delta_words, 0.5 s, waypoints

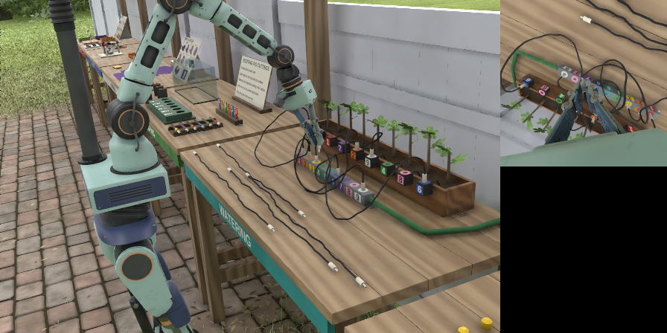R 161 532 1567, 33 94 -5, -81 31 50, 10. Base. Camera 1595, -3 36 93, 100 9 0

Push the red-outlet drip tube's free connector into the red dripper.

R right 15 up 11 away 190 tipaway 20 cw 15 tipright 9 close 10
